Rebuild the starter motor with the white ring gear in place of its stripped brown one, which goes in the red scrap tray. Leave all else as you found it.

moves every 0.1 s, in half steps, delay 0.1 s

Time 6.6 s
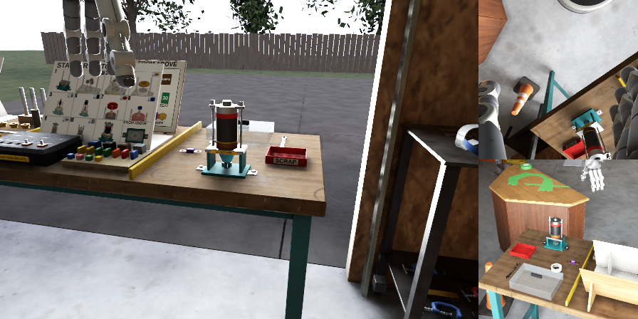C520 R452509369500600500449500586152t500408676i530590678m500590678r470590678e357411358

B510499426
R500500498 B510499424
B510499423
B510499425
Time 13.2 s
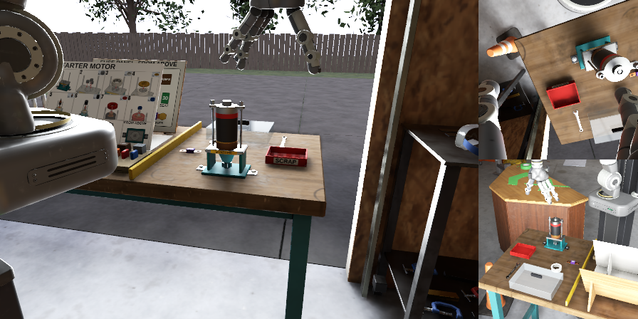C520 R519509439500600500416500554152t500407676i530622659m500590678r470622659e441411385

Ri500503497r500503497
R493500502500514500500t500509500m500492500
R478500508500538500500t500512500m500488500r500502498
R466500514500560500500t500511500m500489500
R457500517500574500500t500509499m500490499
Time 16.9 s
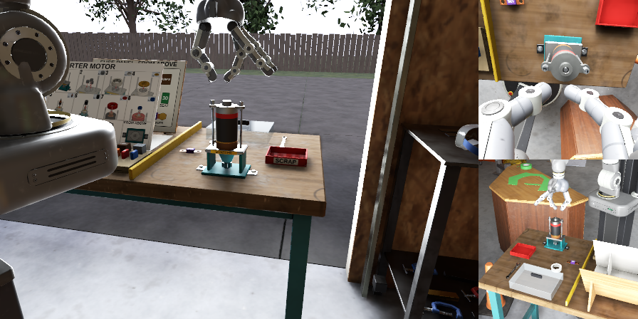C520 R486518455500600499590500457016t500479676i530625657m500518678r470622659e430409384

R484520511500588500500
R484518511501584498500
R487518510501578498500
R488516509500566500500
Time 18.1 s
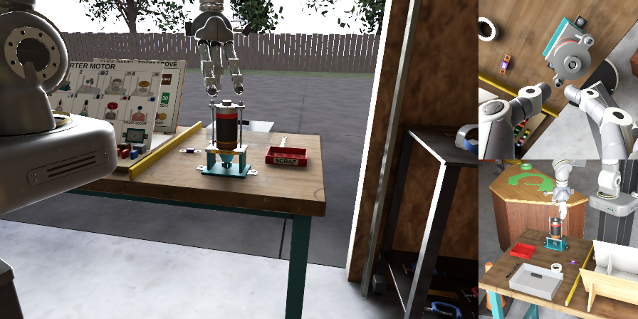C520 R482528458500600500531500405016t500479676i530625657m500518678r470622659e432410389

R498514499
R500504500
hold
hold
Rt500504500m500496500r500502498
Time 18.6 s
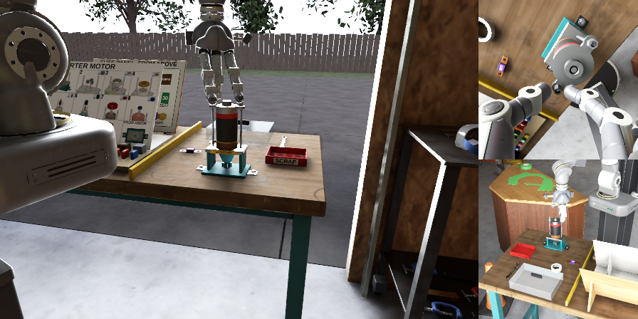C520 R482531458500600500531500405016t500479676i530625657m500518678r470622659e432410390

Rt500505500m500495500
Rm500495500
Rt500501500m500498500r500503497
Rt500505498i500497503m500491497r500502498
Rt500509496i500493506m500486494r500498502
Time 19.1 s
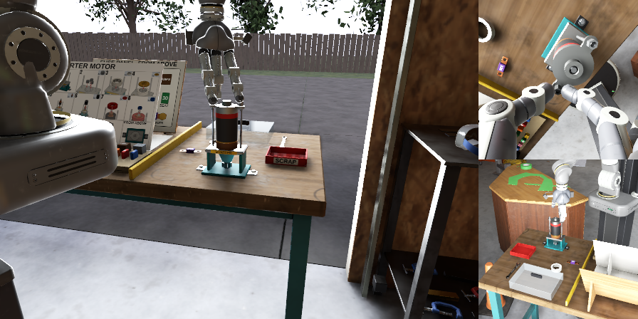C520 R482531458500600500531500405007t500483676i530624657m500513678r470620661e432410390

R500500500500494500500t500510496i500493506m500485493r500494505
R500500500500460500500i500492506m500486494r500492506
R502500501500422500500i500492506m500487495r500492506
R502500501500406500500i500492506r500494504
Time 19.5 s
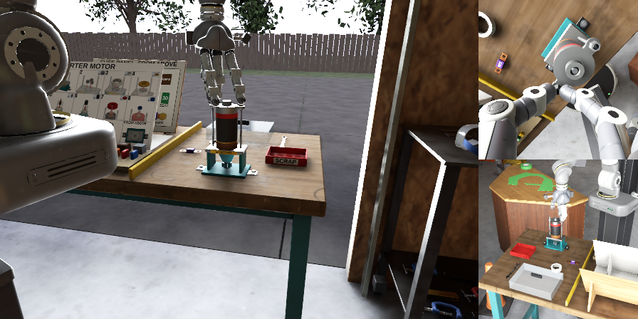C520 R483531458500600500559500419002t500485675i530615665m500511677r470613667e433410390

R499502502500404500500t500504499i500492505m500493498r500495503
R497502500500404500500t500502500i500493505m500497499r500499501
R498504499500406500500i500496502r500499500
R500506497500406500500r500501499
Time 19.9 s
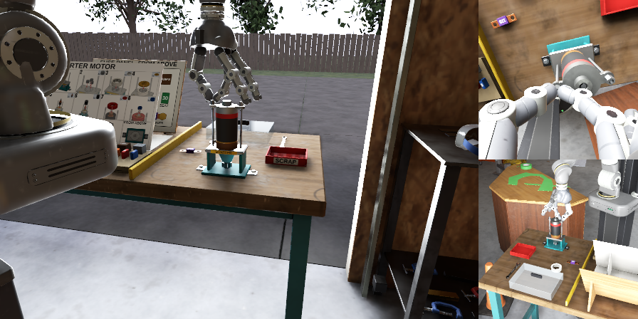C520 R483530458500600501596500471000t500486675i530607670m500509677r470610669e433410389

R501506498498404499500r500503497
R500504500498404499500t500502499i500499500r500507495
R500506500499404502500i500498501r500507495
R502506497499406502500i500497502m500498499
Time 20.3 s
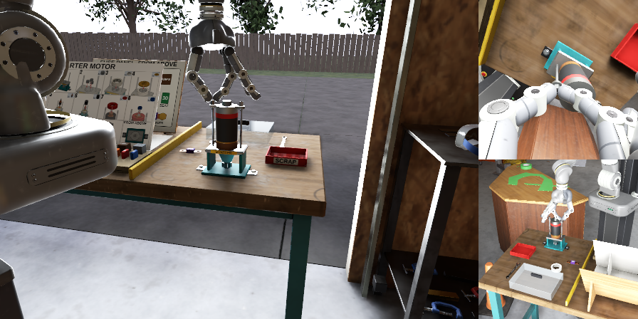C520 R482530459500600500590500543000t500486675i530605671m500509676r470608670e434410389

R502504497500406500500i500497502r500504497
R501504498500404500500
R500504500500404500500t500503499i500501500m500499500
R500504500500406500500i500502499r500505496
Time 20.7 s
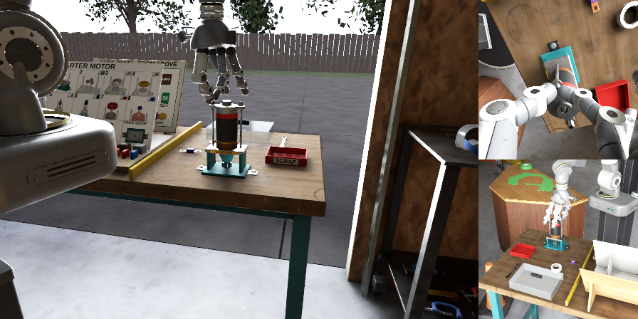C520 R482530458500600500529500596000t500486675i530603673m500509676r470608670e434410388

R500506500500404500500i500503498r500506496
R500506500498404499500
R500504500498406499500i500502498r500506495
R498504499500406500500
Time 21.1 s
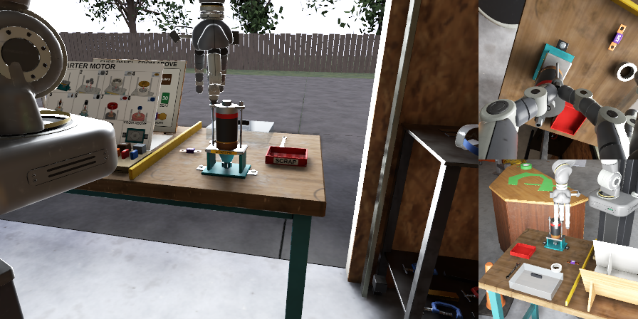C520 R482530458500600500466500594000t500487674i530605671m500510676r470612668e435410388

R498506499500404500500
R498504499499404502500
R498504496499406502500i500500501m500497499
R498506496500406500500r500505496
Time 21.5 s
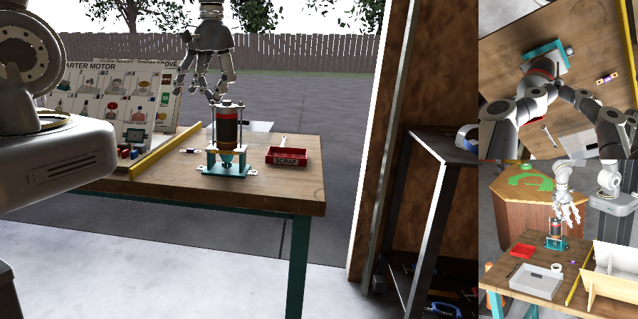C520 R482530458500600500407500538000t500487674i530606670m500510677r470609670e436410387

R501504496500408500500t500501500
R502502497498438499500i500499500m500499500r500502499
R501500498t500499500i500500499m500501500r500501500
R501500498500530500500t500498500m500502500
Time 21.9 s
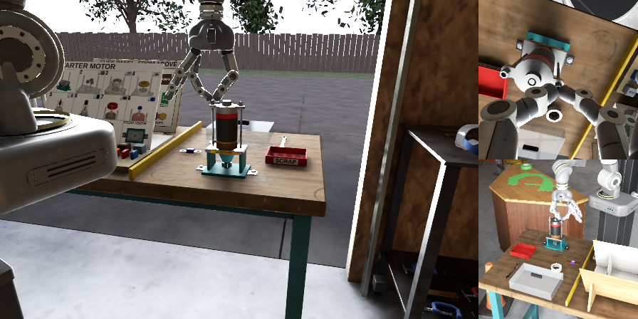C520 R482530458500600500400500493000t500487674i530605671m500511677r470608670e436410387

R501502498500576500500t500496500m500503500
R500502500500596500500t500496500m500504500
R499500502500598500500
R500500500500598500500
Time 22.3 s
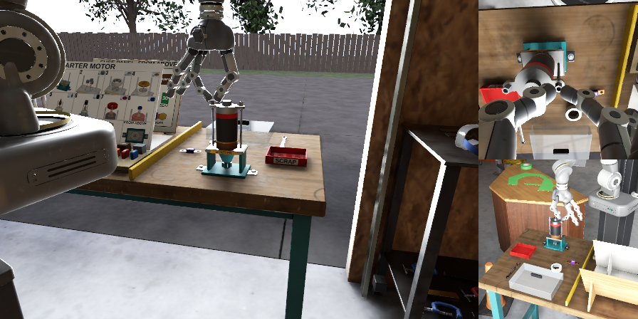C520 R482530458500600500412500547007t500484674i530606670m500514677r470608671e435410387

R500500500500598500500t500498501i500508495m500503501r500508494
R502500501500598500500t500497501i500511493m500503501r500512491
R502500501500598500500t500497501i500511493m500503501r500509493
R500500500500598500500t500497501i500509494
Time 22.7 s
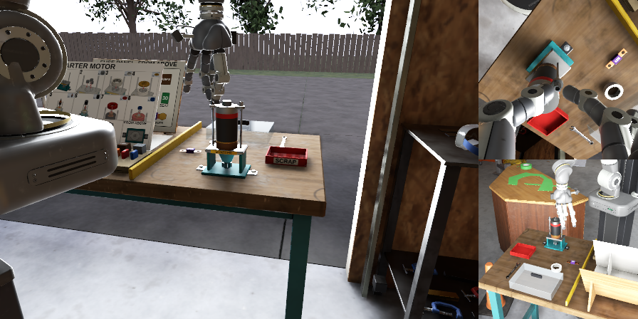C520 R482530458500600500478500597013t500481675i530616664m500517677r470615666e435410388

R501500498500598500500i500508494r500505496
R501500498500598500500r500506495
R500500500500598500500i500503497
R500500500500598500500r500505496
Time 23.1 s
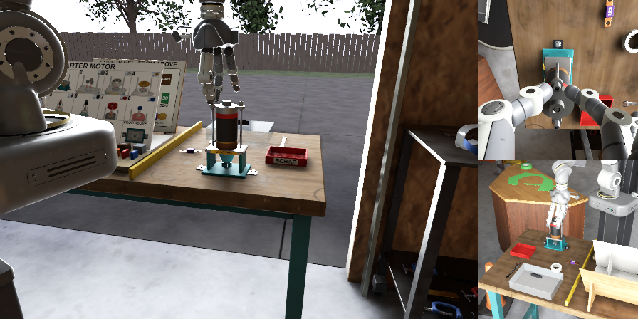C520 R483530458500600499551500586015t500480676i530624658m500518678r470616664e434410389

R500500500500598500500r500505496
R501500498501598498500r500505496
R498500499501596498500r500505495
R498500499500598500500r500504496
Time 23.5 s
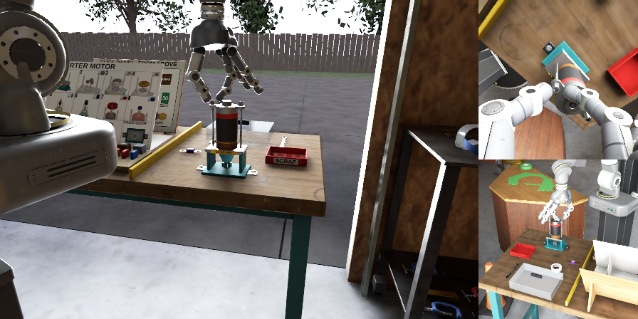C520 R483530458500600500596500527015t500480676i530625657m500518678r470621660e433410389

R500500500500598500500r500504496
R501500498500598500500r500503497
R500500497500598500500m500503501
R500500497500598500500
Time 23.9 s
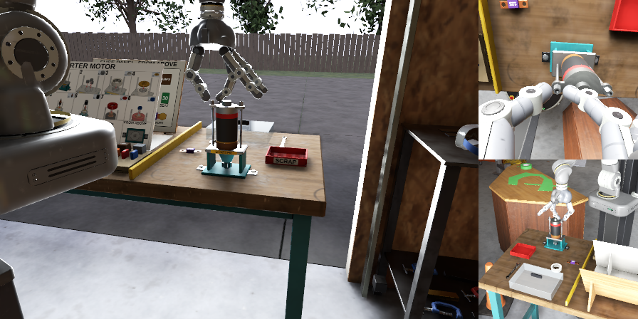C520 R482530458500600500589500454014t500480676i530625657m500517677r470620661e432410390

R500500500500598500500r500503497
R499500502501596498500m500501500r500503497
R500500500501598498500r500503497
R500500500500598500500r500503497
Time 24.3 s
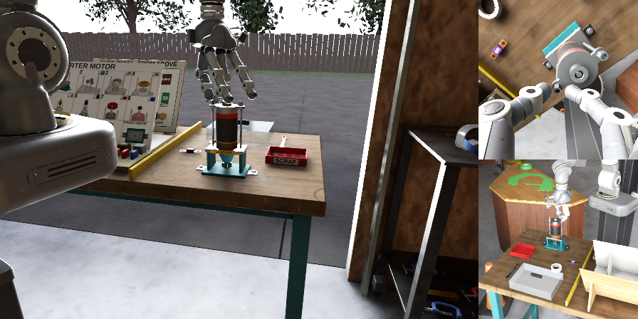C520 R482530458500600500541500409017t500480676i530625657m500519678r470618663e431410390

R500502500500596500500t500504500m500495500r500507494
R500504500500594500500
R498504499500584500500t500505500
R500502500500550500500t500501500e504500498
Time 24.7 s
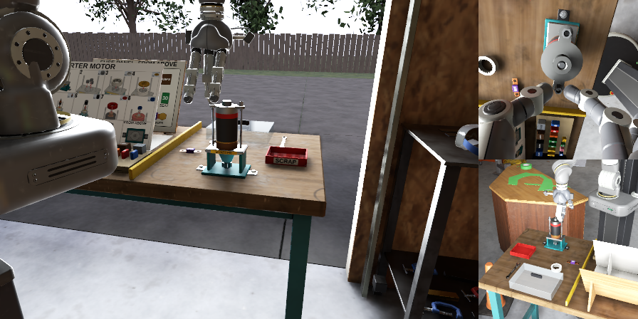C520 R482531458500600500470500405010t500482676i530625657m500516678r470622659e431410391

R500500500500516500500t500504498i500497503m500493497r500500499
Rt500509496i500493506m500485494r500496503
R499500502t500512495i500493506m500481491r500492506
Rt500507497i500496503m500488495r500497503
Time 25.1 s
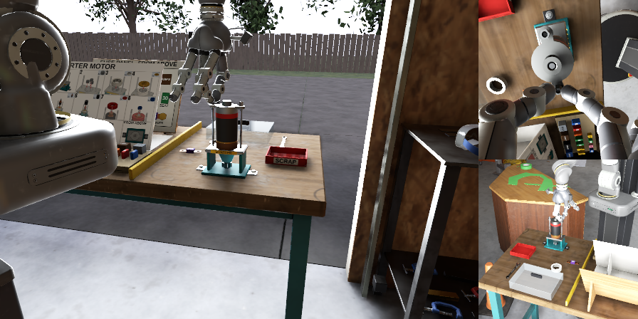C520 R482531457500600500456500410003t500486674i530619662m500512677r470615665e432410390

Rt500501500i500503498m500498499r500505496
Rt500497501i500505496m500503501r500509493
Rt500495501m500504501
Rt500495501i500502498m500504501r500505496
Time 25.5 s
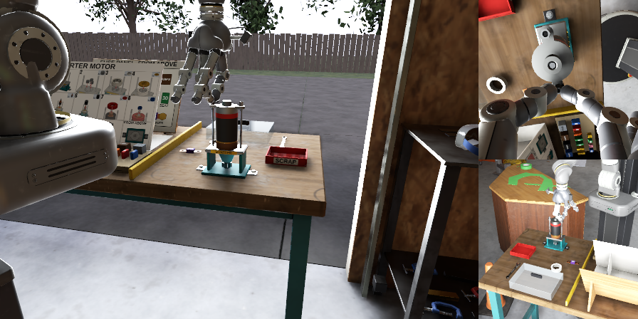C520 R482531458500600500456500410005t500486675i530622659m500514677r470618663e432410390

Rm500503500
hold
Rt500498500i500501499m500501500r500502498
Rt500498500m500501500r500502498
Rt500498501i500501499m500501501r500503497
hold
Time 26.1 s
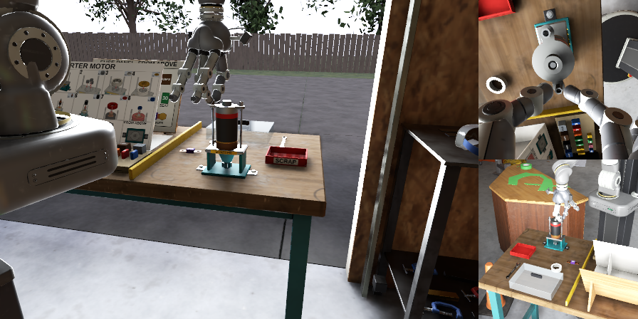C520 R482531458500600500456500410015t500480676i530624657m500518678r470621661e432410390

Rr500505496
Rt500499500m500501500
Rt500499500
Rt500487504m500512503
Rt500467508m500536507
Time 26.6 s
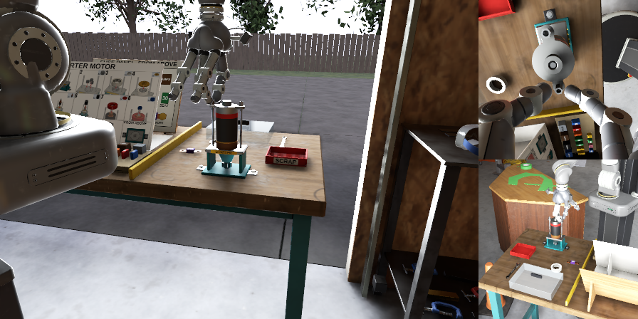C520 R482531458500600500456500410017t500479676i530624657m500519678r470625657e432410390

Rt500447504m500552503
Rt500443497m500553497r500499500
Rt500459494m500540493
hold
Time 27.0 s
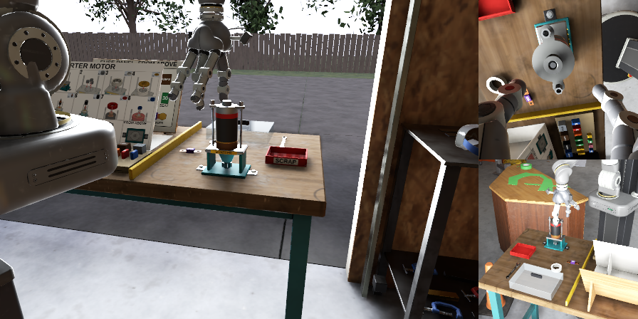C520 R482531458500600500456500410127t500425682i530624657m500575682r470624657e432410390

Rt500487495r500501500
Rt500491497
R500496500500498500500t500500498m500495500
R500486500500488500500t500511499m500488500
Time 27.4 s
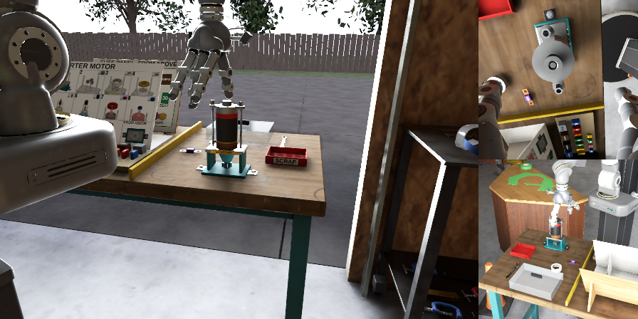C520 R482531458500600500457500410152t500407676i530624657m500590678r470626656e431410390

R500476500500474500500m500488500
R500482500500452500500t500510499m500489500
R500492500500434500500t500508499m500489499
R500498500500430500500t500507500m500489500
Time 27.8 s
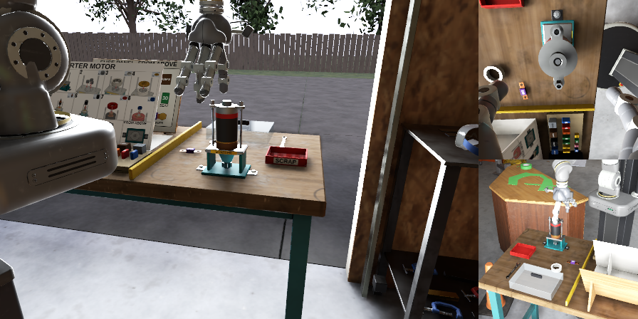C520 R482527458500600500483500401130t500421676i530624657m500575678r470625657e431410388

R501498498500428500500t500507500m500489500
R500496500500428500500t500507500m500488500
R500496500500428500500t500507500m500488500
R500498500500428500500t500508500m500488500
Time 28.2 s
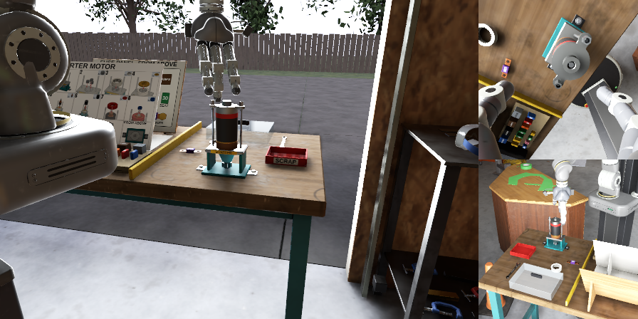C520 R482526458500600500538500408107t500429676i530624657m500560678r470625657e431410388

R500498500500428500500t500508500m500488500
R502496501500428500500t500509500m500488495
R503496500500428500500t500509499m500488489
R500498500500426500500t500510499m500487483
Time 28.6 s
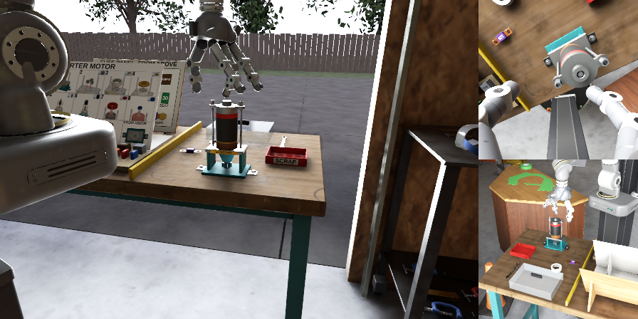C520 R483526458500600500586500448079t500439676i530624657m500542673r470625657e431410387

R500498500500428500500t500510500m500489487
R500496500500428500500t500510499m500490493
R502496501500428500500t500512492m500490498
R500498500500428500500t500512488m500494500
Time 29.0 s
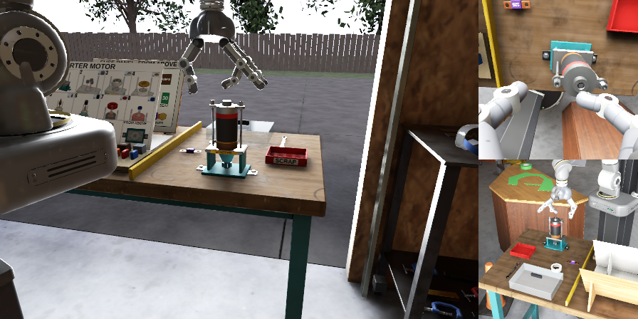C520 R483525458500600500600500503053t500452674i530624657m500529660r470625657e432410387

R500498500500428500500t500512484m500495500
R500496500500428500500t500511488m500496500
R500500500500428500500t500509493
R500512500500430500500t500507498
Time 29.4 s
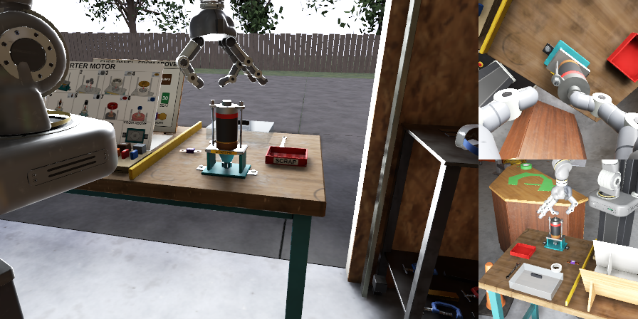C520 R483525458500600500587500550034t500466658i530624657m500523660r470625657e432410387

R502524501500440500500t500505501m500499500
R502534501500462500500t500505501
R498536499500484500500t500503500m500498499
R498528499t500504498i500496503m500494497r500498502
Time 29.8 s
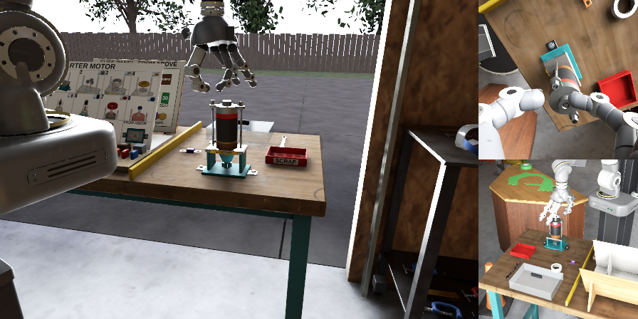C520 R483531458500600500562500578027t500472658i530624657m500522660r470625657e434410389

R500518500t500501500i500501500m500499500r500500499
R500514500t500503499i500498502m500496498r500498501
R500512500t500502501i500502498m500503502r500501499
Rm500503501
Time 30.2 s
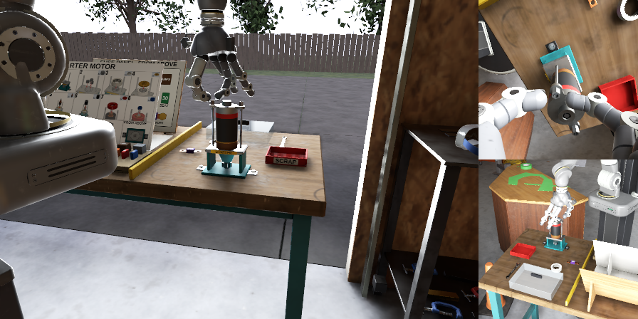C520 R483535458500600500562500579020t500474657i530623658m500518658r470620661e435411391

Rr500503497
R501500498r500505496
hold
R500500500t500506500m500495500r500505496
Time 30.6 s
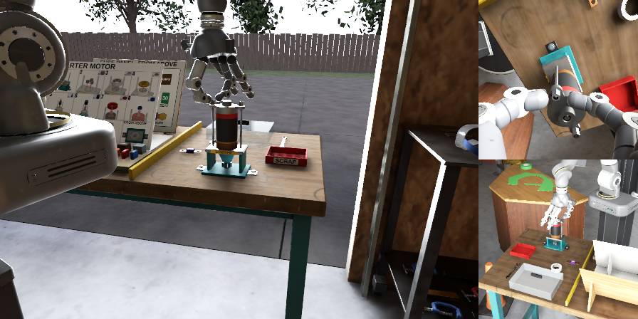C520 R483535458500600500562500579022t500476658i530624657m500522660r470621661e435411391

hold
Rm500495500
Rt500504500m500495500
Rm500495500
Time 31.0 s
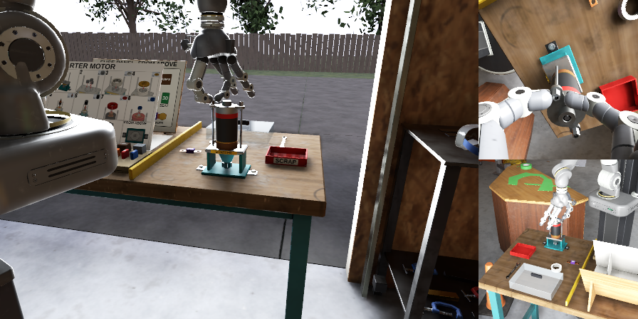C520 R483535458500600500562500579012t500481658i530624657m500517660r470624657e435411391

Rt500498500m500495500
Rm500495500
Rm500495500
Rt500501500m500499500
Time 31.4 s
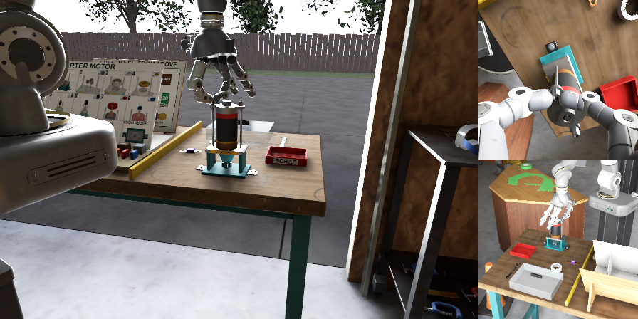C520 R483535458500600500562500579007t500480658i530624657m500510660r470625657e435411391

Rt500507497i500498502m500492495r500497502
Rt500512494i500496504m500485490r500494505
Rt500514492i500493506m500480486r500493506
R500500500500496500500i500492506r500492506
R500500500500480500500t500513493i500492506m500479486r500492506
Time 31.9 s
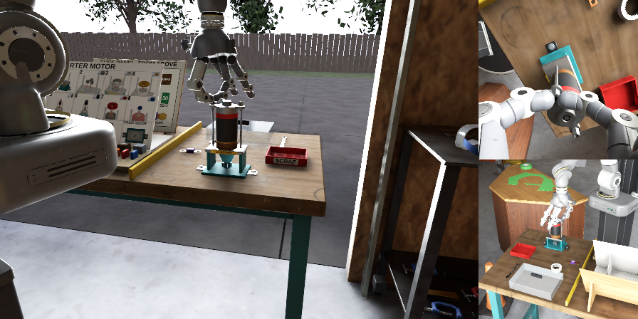C520 R483535458500600500562500579003t500483657i530619661m500509659r470619662e435411391

R500500500500464500500i500492506r500492506
R500500500500456500500i500492505r500492505
R500500500500454500500i500492505r500492505
R500500500500454500500i500492505r500492505
